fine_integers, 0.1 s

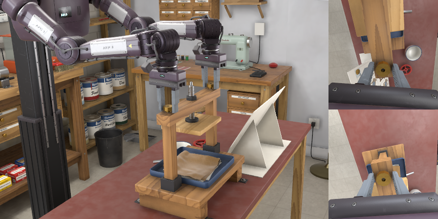R 664 -168 1090, 0 0 -100, -99 12 0, 41. L 666 146 1089, 0 -1 -100, -97 23 0, 41. Base. Camera 1296 -1240 1476, -49 82 -30, 86 51 -4
66365,-16797,108998,20793,-23545,42,4103,66646,14566,108938,19458,-24649,90,4098,0,0,0

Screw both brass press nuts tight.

66358,-16839,109017,23448,-20915,22,103,66672,14502,109007,22287,-22189,74,98,10,24,2
